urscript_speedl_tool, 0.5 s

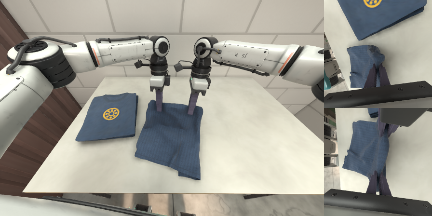R 133 371 343, -4 99 -16, 13 17 98, 9. L -11 373 365, 0 99 -17, 14 17 98, 10. Base. Head 8 46. Camera 504, 0 72 70, 100 0 0

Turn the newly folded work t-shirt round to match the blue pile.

speedl(in_tool([-0.002, 0.100, 0.091, -0.13, 0.02, 0.01]), a=5) # right
rq_move(245) # right
speedl(in_tool([0.003, 0.099, 0.090, -0.14, -0.01, 0.01]), a=5) # left
rq_move(243) # left
set_base([0.000, 0.000, 0.000])
set_head([0.00, 0.00])
